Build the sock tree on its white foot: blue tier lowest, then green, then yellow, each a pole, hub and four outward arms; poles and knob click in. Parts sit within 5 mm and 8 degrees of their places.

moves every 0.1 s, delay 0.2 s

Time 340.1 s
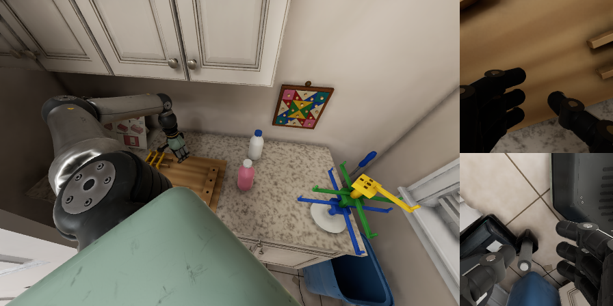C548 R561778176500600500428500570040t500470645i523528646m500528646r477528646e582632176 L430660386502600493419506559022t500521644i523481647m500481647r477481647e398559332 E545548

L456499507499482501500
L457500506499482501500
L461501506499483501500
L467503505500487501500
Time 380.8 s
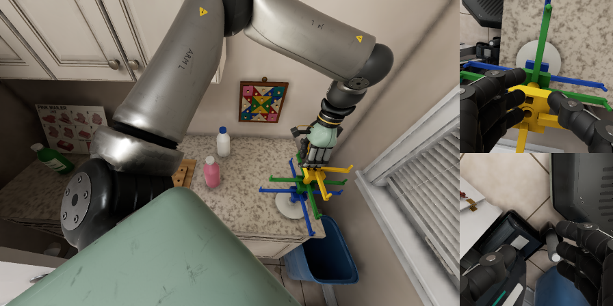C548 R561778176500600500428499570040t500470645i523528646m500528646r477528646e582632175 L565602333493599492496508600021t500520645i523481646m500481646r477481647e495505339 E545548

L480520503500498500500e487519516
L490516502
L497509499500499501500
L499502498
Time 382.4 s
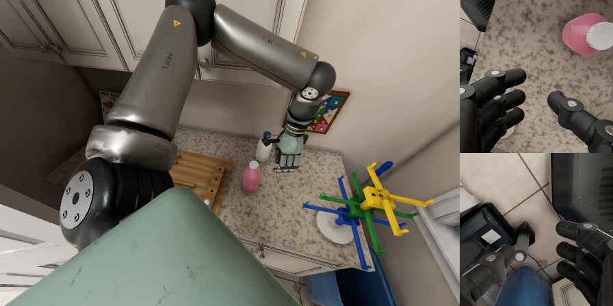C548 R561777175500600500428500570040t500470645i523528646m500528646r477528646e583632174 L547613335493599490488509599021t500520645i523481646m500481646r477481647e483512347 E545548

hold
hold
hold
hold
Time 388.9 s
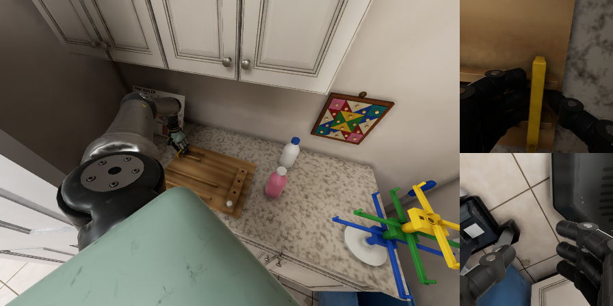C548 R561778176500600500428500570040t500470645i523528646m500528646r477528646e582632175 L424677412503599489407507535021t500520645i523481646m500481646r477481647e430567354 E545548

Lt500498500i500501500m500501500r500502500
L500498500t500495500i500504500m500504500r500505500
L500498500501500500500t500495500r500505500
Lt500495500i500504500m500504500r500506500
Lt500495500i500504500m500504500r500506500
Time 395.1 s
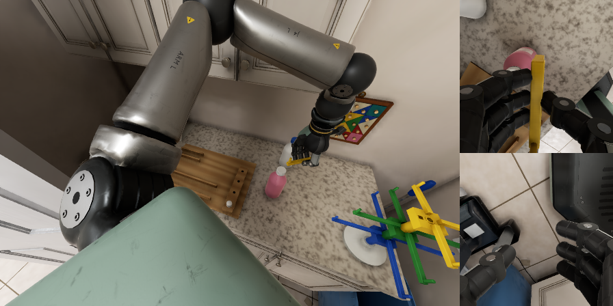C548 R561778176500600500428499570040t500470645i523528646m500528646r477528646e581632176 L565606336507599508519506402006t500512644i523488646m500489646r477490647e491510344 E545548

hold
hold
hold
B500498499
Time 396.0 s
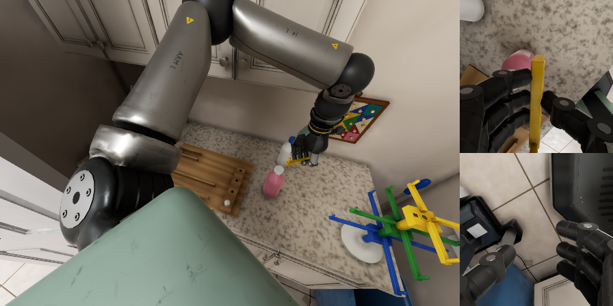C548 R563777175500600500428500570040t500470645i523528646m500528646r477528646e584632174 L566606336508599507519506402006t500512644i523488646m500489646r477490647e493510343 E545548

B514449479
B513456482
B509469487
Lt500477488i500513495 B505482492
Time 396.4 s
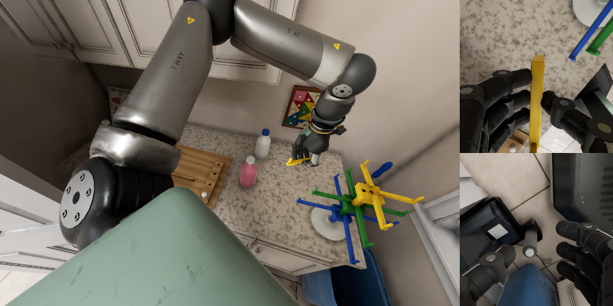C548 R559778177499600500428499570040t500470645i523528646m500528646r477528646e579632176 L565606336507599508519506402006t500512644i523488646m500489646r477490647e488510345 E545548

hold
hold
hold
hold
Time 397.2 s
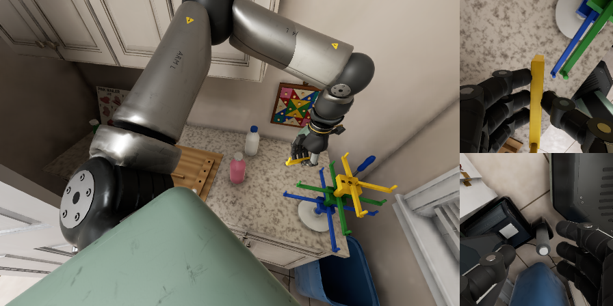C548 R561778176500600500428500570040t500470645i523528646m500528646r477528646e582632175 L565606336507599508519506402006t500512644i523487646m500489646r477490647e491510344 E545548

hold
hold
L500494499500501500500
L502489497500502500500
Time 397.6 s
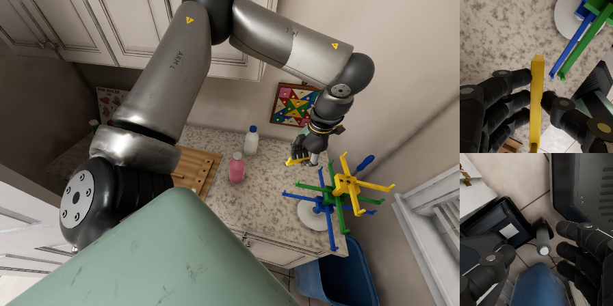C548 R561778176500600500428499570040t500470645i523528646m500528646r477528646e581632176 L565606336507599508519506402006t500512644i523487646m500489646r477490647e490510344 E545548

L506487494500505500500
L510489490500508500500
L514493487500511500500
L518496485500514500500
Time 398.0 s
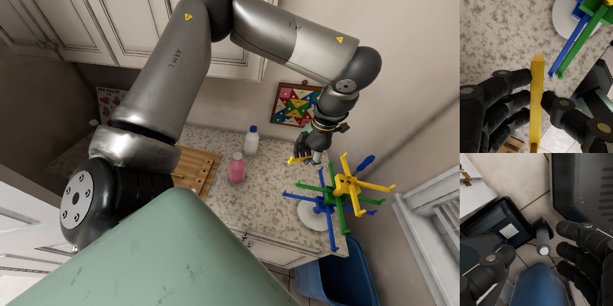C548 R561778176500600500428499570040t500470645i523528646m500528646r477528646e581632176 L566603336507599507517506402006t500512644i523487646m500489646r477490647e491509343 E545548

L521498483500516500500
L521499483500516499500
L519499484500515499500
L516499486500513499500
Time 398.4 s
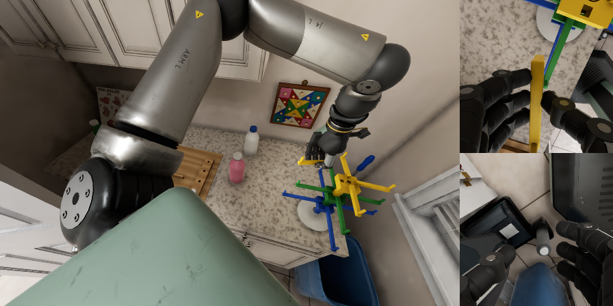C548 R561778176500600500428499570040t500470645i523528646m500528646r477528646e581632176 L575601329508599506495506400006t500512644i523487646m500489646r477490647e498507339 E545548

L511499490500509499500
L505499494500506500500
L501500497500503500500
hold
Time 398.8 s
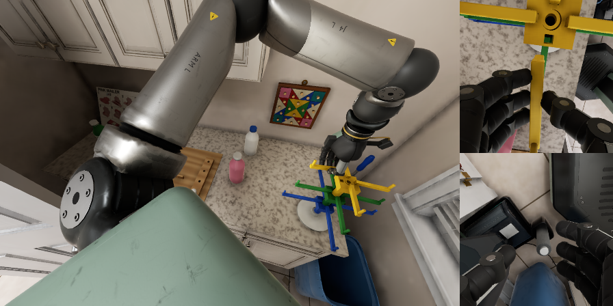C548 R560778176500600500428499570040t500470645i523528646m500528646r477528646e581632176 L582601323510599504477506403006t500512644i523487646m500489646r477490647e504507335 E545548

hold
hold
L499499500
L501500499501501500500
L502501498
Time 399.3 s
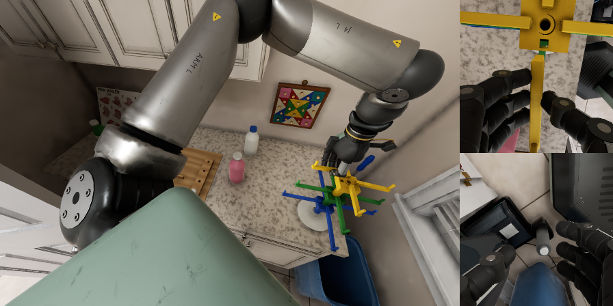C548 R561778176500600500428499570040t500470645i523528646m500528646r477528646e581632176 L583601323510599504474506404006t500512644i523487646m500489646r477490647e505507334 E545548

L503502498501501501500
L503502498501502501500
L502502498
L502501498501501500500
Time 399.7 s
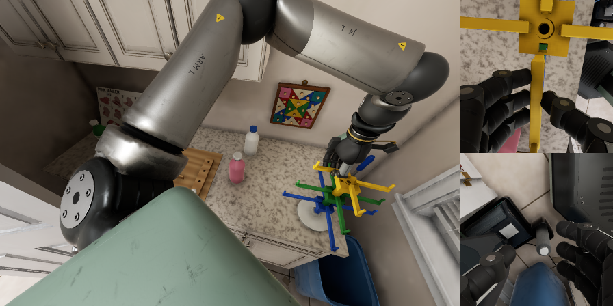C548 R561778176500600500428499570040t500470645i523528646m500528646r477528646e581632176 L584602322509599505473507404006t500512644i523487646m500489646r477490647e507508333 E545548

L502502498501501500500
L501503499501501500500
L500503499
L500503499
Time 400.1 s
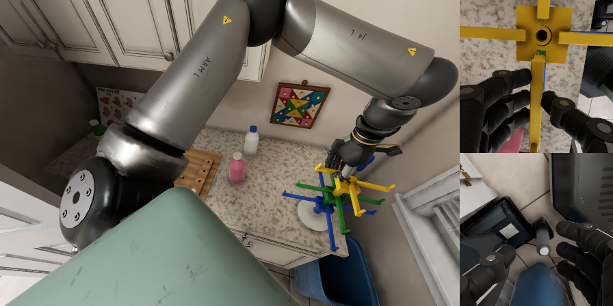C548 R561778176500600500428499570040t500470645i523528646m500528646r477528646e581632176 L586603321509599506471508405006t500512644i523487646m500489646r477490647e509508331 E545548

L499504500
L498505500
L498505500
L498504500i500514494m500514493r500515493
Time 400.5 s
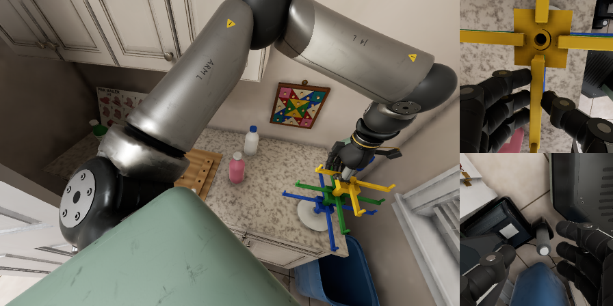C548 R560778176500600500428499570040t500470645i523528646m500528646r477528646e581632176 L587605321509599506470509405006t500512644i523487646m500489646r477490647e510509331 E545548

L498504500
L498505499
L498505499500499501500
L498504499500498500500
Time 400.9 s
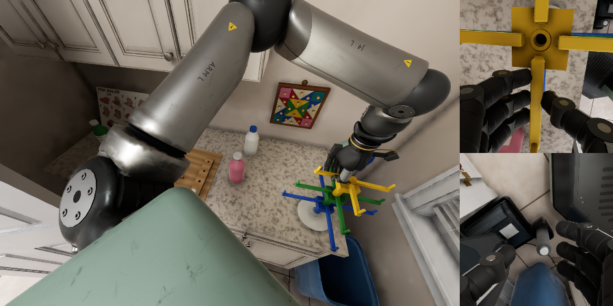C548 R561778176500600500428499570040t500470645i523528646m500528646r477528646e581632176 L587607321509599506470509405006t500512644i523488646m500489646r477490647e511510332 E545548

L498504499500498500500
L497504499500498500500
L497503499500498500500
L498502500
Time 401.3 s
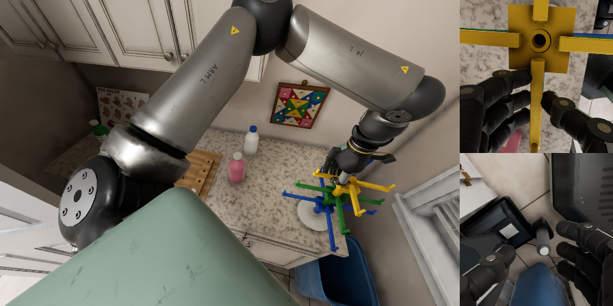C548 R560778176500600500428499570040t500470645i523528646m500528646r477528646e581632176 L587610321508599506472508404006t500512644i523488646m500489646r477490647e512512332 E545548

L498501500
hold
L499499500
hold
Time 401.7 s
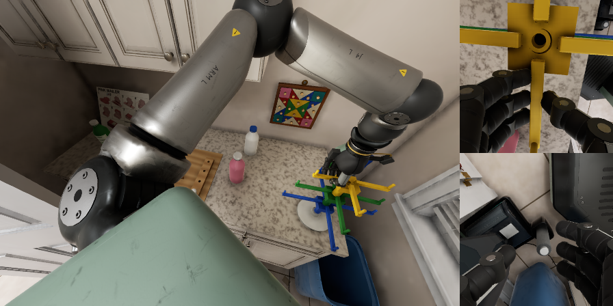C548 R561778176500600500428499570040t500470645i523528646m500528646r477528646e581632176 L587611321508599507474508404006t500512644i523488646m500489646r477490647e512512332 E545548

hold
hold
hold
hold
L498500500t500487495i500508497m500508497r500508497
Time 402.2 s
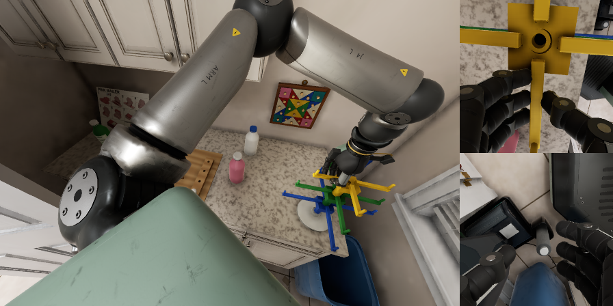C548 R561778176500600500428499570040t500470645i523528646m500528646r477528646e581632176 L587610321508599506474508404006t500512644i523488646m500489646r477490647e512512332 E545548

Lt500499500i500501500m500501500r500501500
Lt500501500i500499500m500499500r500499500
hold
Lt500500499i500499499m500499499r500499499
Lt500501500i500499500
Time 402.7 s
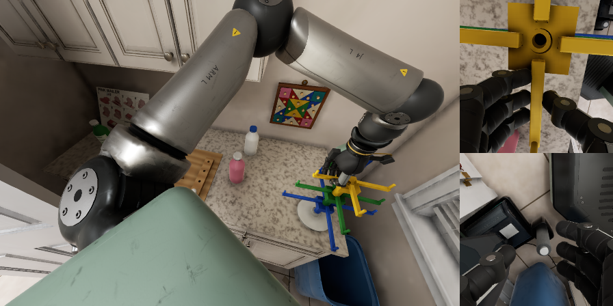C548 R561778176500600500428499570040t500470645i523528646m500528646r477528646e581632176 L587610321508599506474508404009t500514645i523487646m500488646r477489647e512512332 E545548

Lt500504500i500495500m500496500r500496500
Lt500507500i500493501m500494501r500493500
Li500492501
Lt500503500i500494501m500497501r500496500
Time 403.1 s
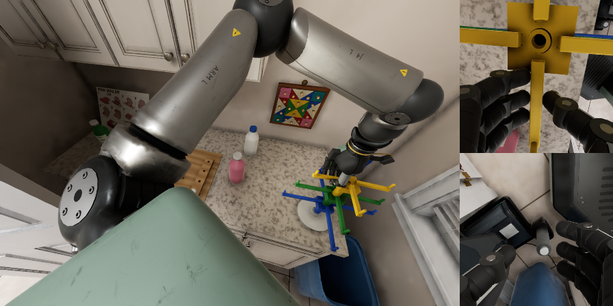C548 R561778176500600500428499570040t500470645i523528646m500528646r477528646e581632176 L587611321508599506474508404012t500516645i523485646m500486646r477487647e512512332 E545548

Lt500501500i500495501
hold
hold
hold
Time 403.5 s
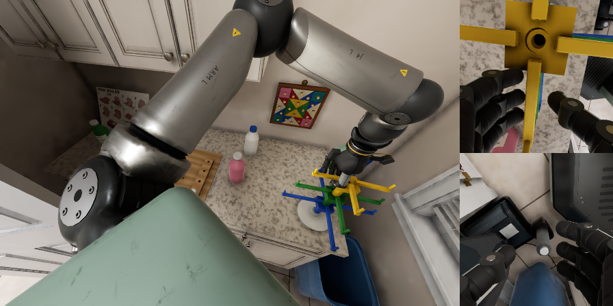C548 R561778176500600500428499570040t500470645i523528646m500528646r477528646e581632176 L587611321508599507474508404022t500521645i523478646m500481647r477481647e512512332 E545548

L498497500i500499500
L498493500i500500501
L498488500i500502500
L498483500i500504500
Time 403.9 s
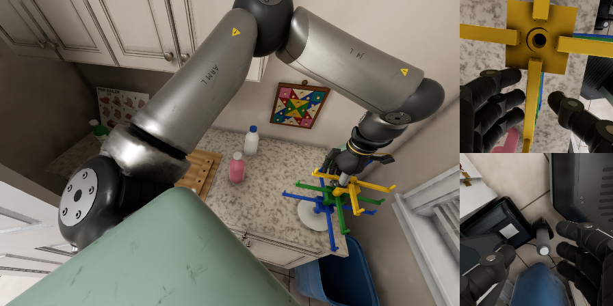C548 R560778176500600500428499570040t500470645i523528646m500528646r477528646e581632176 L587610321508599507474508404022t500521645i523477647m500481647r477481647e512512332 E545548

L499482500
L498485499
L498490499i500502500
hold
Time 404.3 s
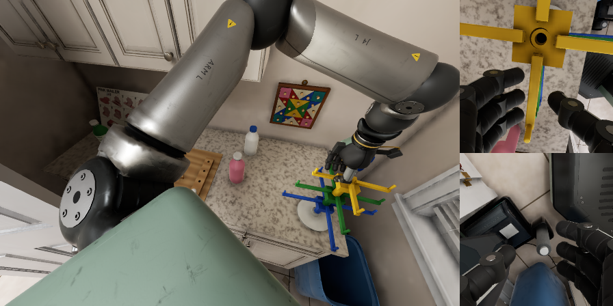C548 R561778176500600500428499570040t500470645i523528646m500528646r477528646e581632176 L587603321508599507474508404022t500521645i523480647m500481647r477481647e511509331 E545548

hold
hold
L498499500t500502501i500497501m500498501r500497501
Lt500514504i500480504m500486503r500480505
Lt500530505i500453501m500467504r500449500
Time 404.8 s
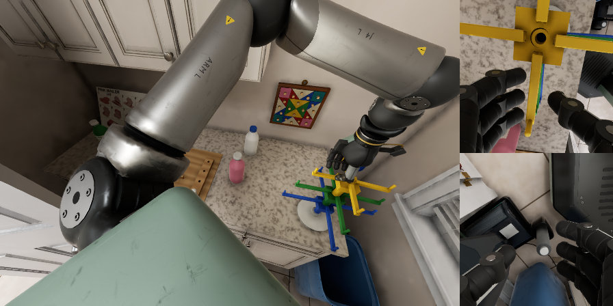C548 R560778176500600500428499570040t500470645i523528646m500528646r477528646e581632176 L587602320508599507474508404022t500521645i523481647m500481647r477481647e510508330 E545548

Lt500545501i500431488m500453500r500428486
Lt500542497i500437480m500458496r500437479
Li500464485m500473495
Lt500518496i500484491
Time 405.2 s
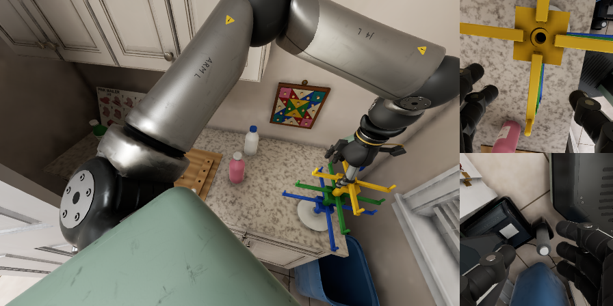C548 R561778176500600500428499570040t500470645i523528646m500528646r477528646e581632176 L587602320508599507474508404089t500551650i523428647m500445651r477425646e510508330 E545548

Li500492494r500493494
Li500494495
L498499500t500501499i500496496m500501500
L496495500500499500500t500496499m500505500
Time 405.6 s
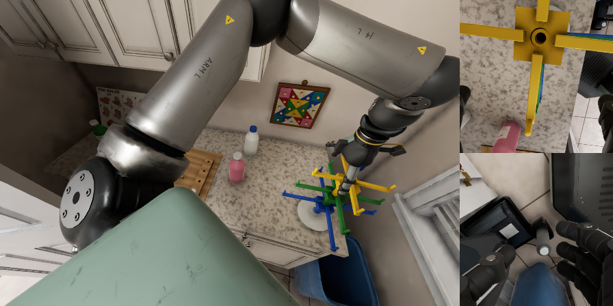C548 R561778176500600500428499570040t500470645i523528646m500528646r477528646e581632176 L587602320508599507474508404126t500574646i523401632m500426647r477399630e510508330 E545548

L493491501500497500500t500492500m500508500
L484494503500491500500t500490500m500510500
L474501504500485500500t500490500m500510500
L464511506500479500500t500491499m500511499
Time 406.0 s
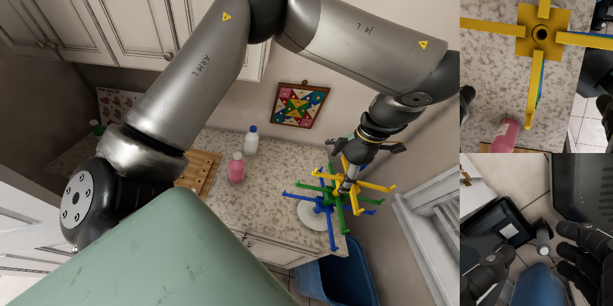C548 R560778176500600500428499570040t500470645i523528646m500528646r477528646e581632176 L585600321507599507477508403119t500569645i523401632m500433647r477397629e509507330 E545548

L457518508500474500500t500493499m500511499
L452522508499471501500t500494500m500511500
L452523508499470501500t500494500m500510500
L453523508499471500500t500493500m500511501
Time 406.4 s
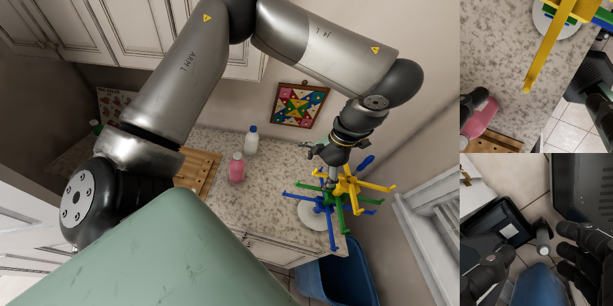C548 R560778176500600500428499570040t500470645i523528646m500528646r477528646e581632176 L569605324505599509512508401095t500559645i523401633m500446646r477397629e500509338 E545548

L452524507499470500500t500492500m500512500
L452523507500470501500t500491500m500512500e472513518
L452523508500470501500t500491500m500512500e472513515
L452523508499470500500t500491500m500510500e468516515
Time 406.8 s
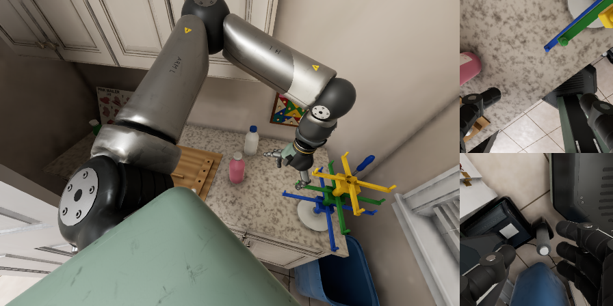C548 R561778176500600500428499570040t500470645i523528646m500528646r477528646e581632176 L549616327500600508553507416076t500552645i523401633m500459647r477397629e488515348 E545548

L453523508499471500500t500491500m500505500
L453523508499471501500t500491500m500504500
L452523507499471501500t500491500
L452523507499471500500t500490500
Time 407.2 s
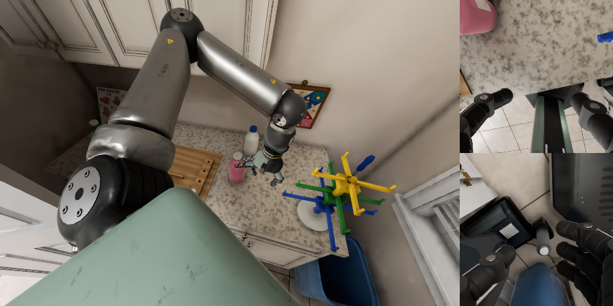C548 R561778176500600500428500570040t500470645i523528646m500528646r477528646e581632176 L529626330497600507585506447057t500543645i523401633m500469647r477397629e474522355 E545548

L451523507500470500500t500498499m500505499r500500501
L452522508500470500500t500490498i500498498m500516496r500502502e452521502
L452523507500471500500t500497500i500496497m500499500r500500501e450521498
L453523507500471500500t500496500m500501500e447523494
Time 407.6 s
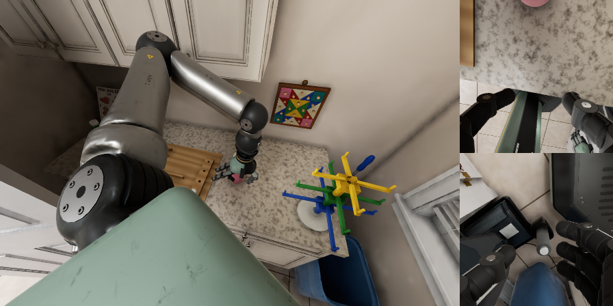C548 R561778176500600500428500570040t500470645i523528646m500528646r477528646e582632176 L508636334494600503599506489045t500535645i523401633m500473646r477397629e455532358 E545548

L452523507499471500500m500492502
L452523507499471500500e440534481
L452523507500471500500r500499498e440537475
L453522507500471500500m500498500e444530467
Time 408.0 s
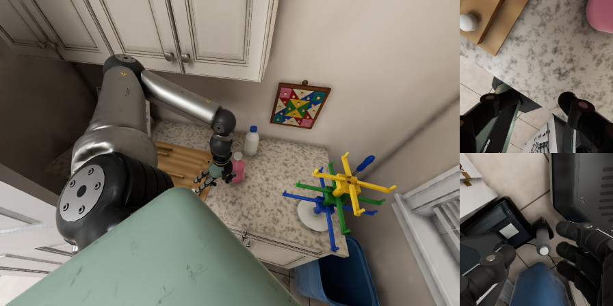C548 R561778176500600500428500570040t500470645i523528646m500528646r477528646e581632176 L488647337495600499594506533040t500531645i523398630m500474646r477399630e431543355 E545548

L454522507500471500500r500497497
L456522506501472500500e457515465
L458519505501475500500r500496496e464507467
L468514504501481500500r500496496e476500476
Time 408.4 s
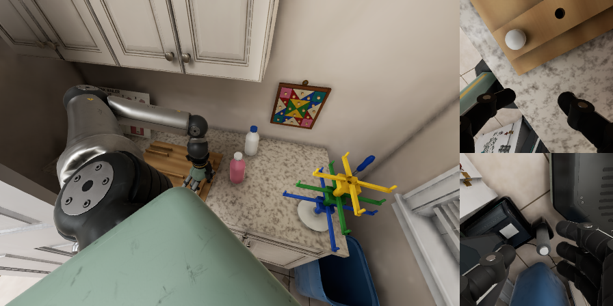C548 R561778176500600500428500570040t500470645i523528646m500528646r477528646e582632176 L468657340496600496571506570042t500531645i523398629m500471647r477400632e407556341 E545548

L480509503500488500500e487500485
L492503501500494500500
L499500500
hold
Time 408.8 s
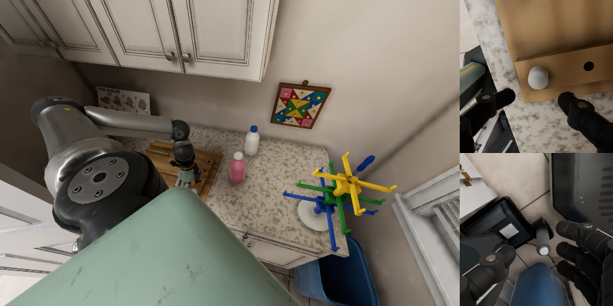C548 R561778176500600500428500570040t500470645i523528646m500528646r477528646e582632176 L456663343498600495551505586042t500531645i523398629m500471647r477400632e396558330 E545548

L500499498
hold
L500502498
L500507498
